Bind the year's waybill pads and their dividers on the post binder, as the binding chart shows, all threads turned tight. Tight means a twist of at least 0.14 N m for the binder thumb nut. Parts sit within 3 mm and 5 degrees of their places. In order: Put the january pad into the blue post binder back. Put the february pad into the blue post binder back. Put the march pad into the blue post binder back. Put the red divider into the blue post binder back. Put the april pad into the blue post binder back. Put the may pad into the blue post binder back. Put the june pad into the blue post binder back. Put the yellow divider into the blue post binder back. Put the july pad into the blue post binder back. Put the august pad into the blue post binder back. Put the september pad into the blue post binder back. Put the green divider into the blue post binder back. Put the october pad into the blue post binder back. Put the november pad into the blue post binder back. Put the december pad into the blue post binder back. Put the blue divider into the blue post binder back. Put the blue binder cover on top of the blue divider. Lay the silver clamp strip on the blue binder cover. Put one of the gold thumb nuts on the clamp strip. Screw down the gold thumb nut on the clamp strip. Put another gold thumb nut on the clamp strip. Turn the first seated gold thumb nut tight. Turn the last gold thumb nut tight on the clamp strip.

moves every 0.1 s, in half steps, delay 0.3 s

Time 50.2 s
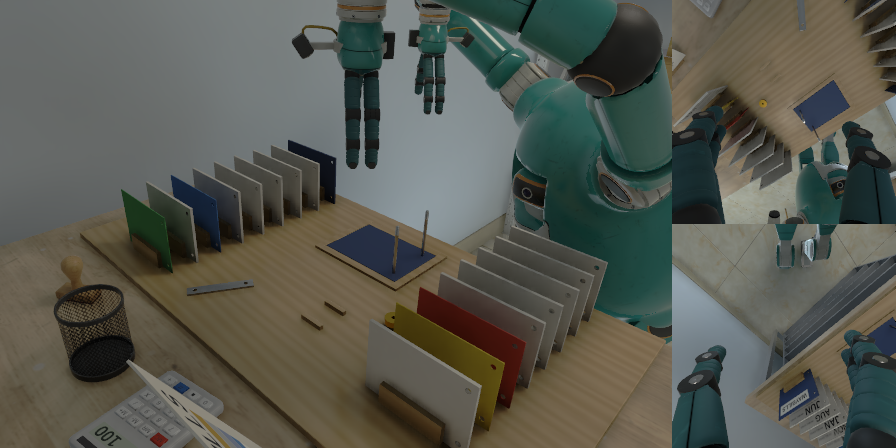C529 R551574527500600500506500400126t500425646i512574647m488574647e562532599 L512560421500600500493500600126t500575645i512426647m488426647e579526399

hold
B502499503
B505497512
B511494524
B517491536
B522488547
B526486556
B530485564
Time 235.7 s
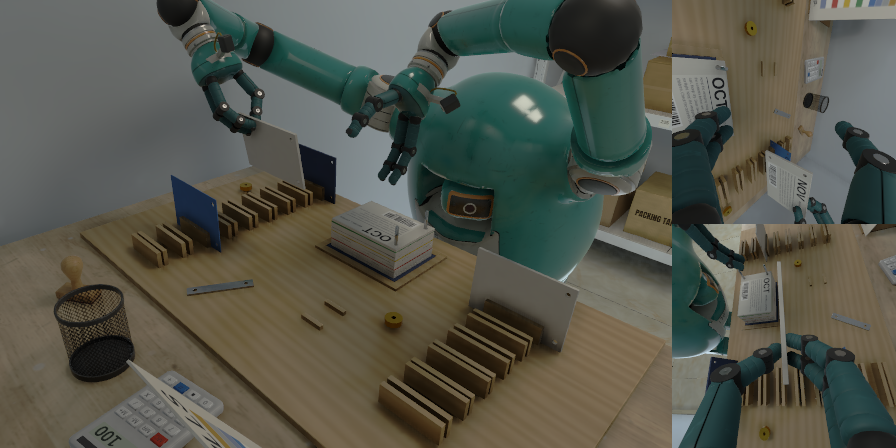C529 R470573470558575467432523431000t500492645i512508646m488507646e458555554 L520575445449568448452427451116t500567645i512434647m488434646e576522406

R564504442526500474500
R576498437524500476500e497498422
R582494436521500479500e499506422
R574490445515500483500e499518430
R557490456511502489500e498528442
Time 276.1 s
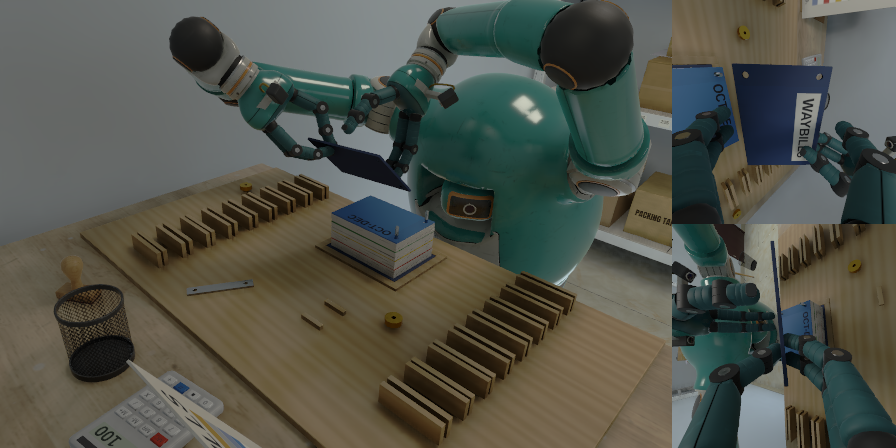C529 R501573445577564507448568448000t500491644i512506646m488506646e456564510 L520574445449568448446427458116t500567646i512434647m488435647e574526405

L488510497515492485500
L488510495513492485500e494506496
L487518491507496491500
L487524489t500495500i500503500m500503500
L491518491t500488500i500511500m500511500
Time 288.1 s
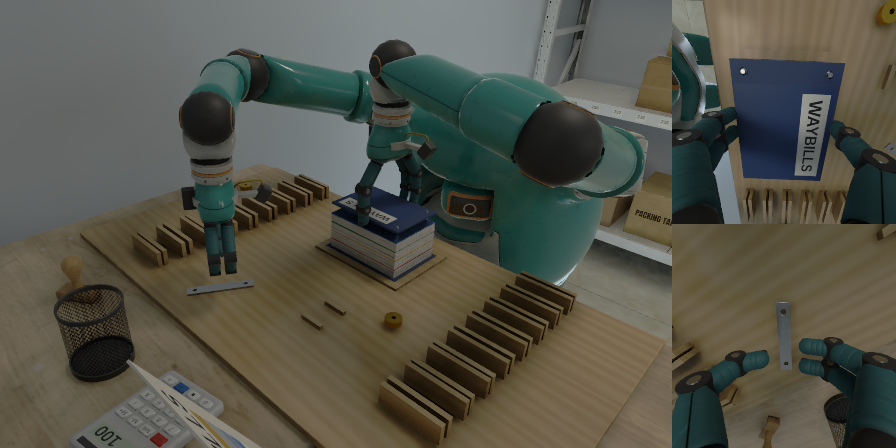C529 R461615425500600500527500404029t500477629i512522631m488522631e462559500 L528603454503600499429501430099t500559646i512442647m488443647e567551392

L498502500t500502500i500497500m500497500
Lt500503500i500496500m500496500
L500500500t500507500i500494500m500494500
Lt500505500i500496500
hold
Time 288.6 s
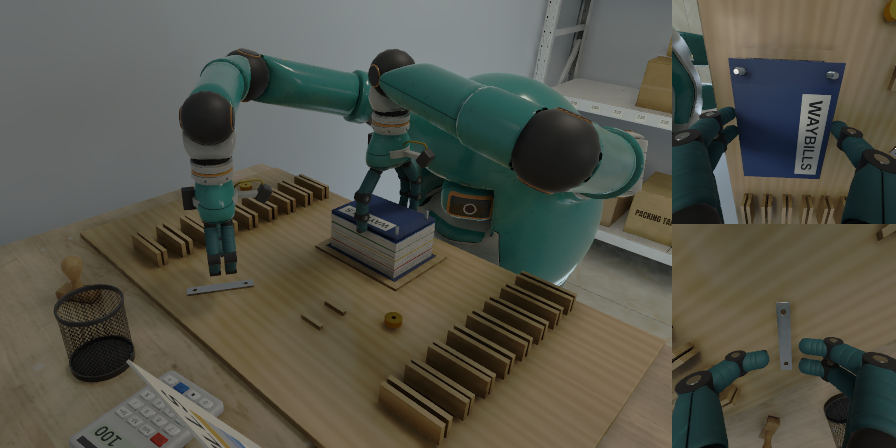C529 R461615425500600500527500404029t500477629i512522631m488522631e462559500 L528605454503600499429501430106t500562646i512439647m488439647e566553392

R500504500 L500498500i500499500
R498520498 L500486500
R496538498500500498500 L500468500
R494546498 L500450498
R496542498 L505438492
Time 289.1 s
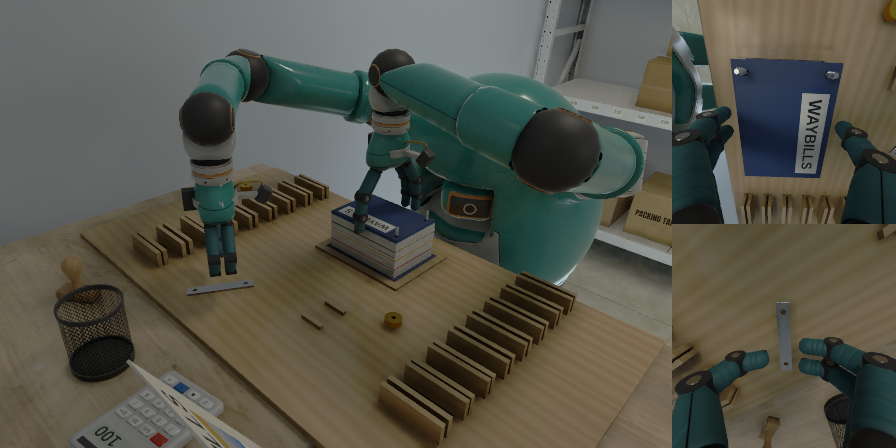C529 R461617425500600500527500404029t500477629i512522631m488522631e461560500 L528604454503600499429502430116t500567646i512434647m488434647e567552392

R498530498 L522434466498500502500
R500514498 L536440437
L546458417498500504500e585484456
L554476406496500504500e607482455
R500500500 L556482404496498504500e610492460
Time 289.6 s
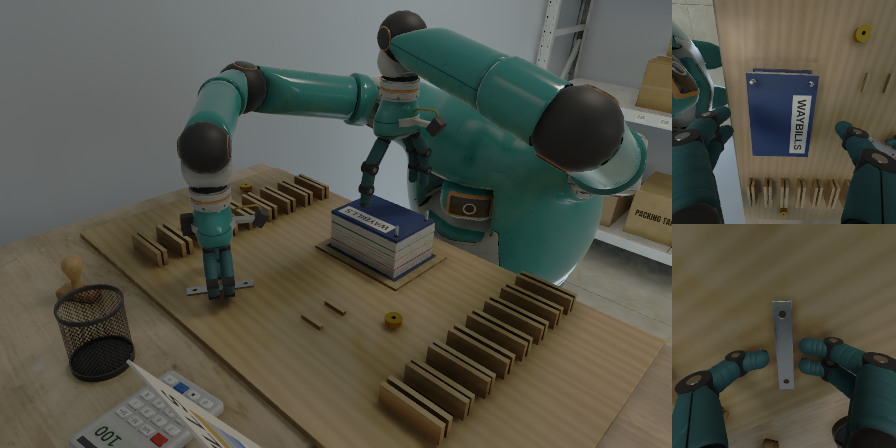C529 R460626425500600500527500404029t500477629i512522631m488522631e460565499 L532588447502600498429500430116t500567646i512434647m488434647e575545389

L554484406496498504500e604508465
L554482406496500504500e604514471
L556482404496500504500
L554484404496500504500
L550484410496498502500
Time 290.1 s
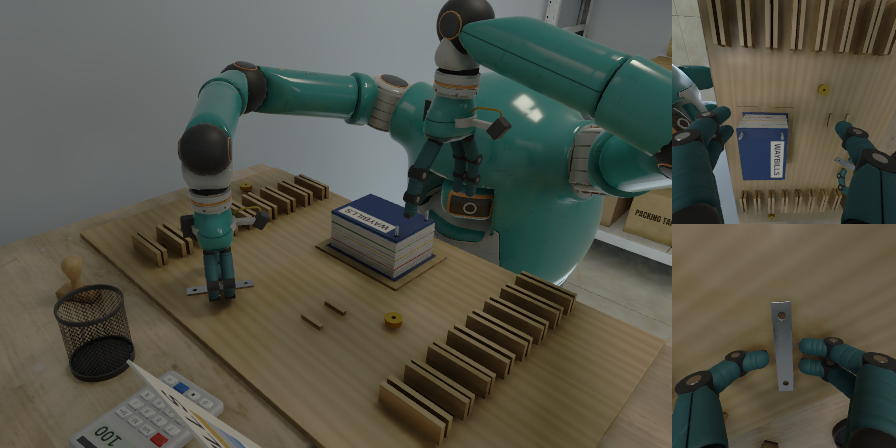C529 R460626425500600500527500404029t500477629i512522631m488522631e460564500 L546582421496600496429494430116t500567646i512434647m488434647e605545378

L541488431496498502500
L527492454
L512496477
hold
hold
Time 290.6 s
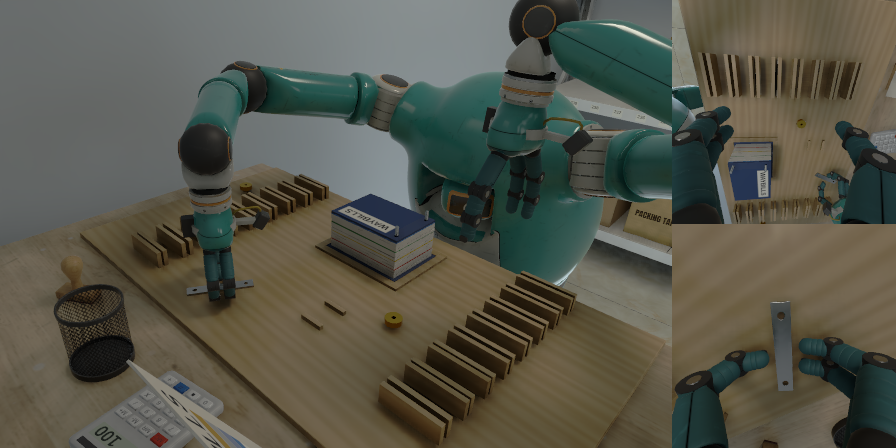C529 R460626425500600500527500404029t500477629i512522631m488522631e460564500 L558579400493600494430490429116t500567646i512434647m488434647e626550376

hold
L500500500
hold
R500502500
hold
R500504500
Rt500504500i500495500m500495500
